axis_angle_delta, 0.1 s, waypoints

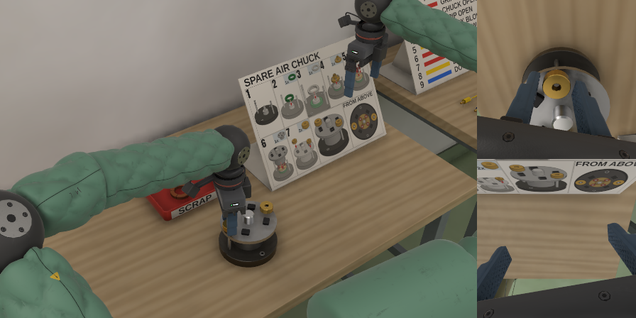R 531 -681 245, 0 0 -100, 0 -100 0, 110. L 546 -203 104, 0 0 -100, 82 -57 0, 38. Camera -40 418 986, 52 -57 -64, -75 -67 -1

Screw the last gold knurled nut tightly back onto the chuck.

right position: 0.0 0.0 0.0; rotation: -0.71 -0.70 0.04 0.1
left position: 0.1 0.0 -0.1; rotation: 0.01 0.00 1.00 8.8; gripper: 1.9
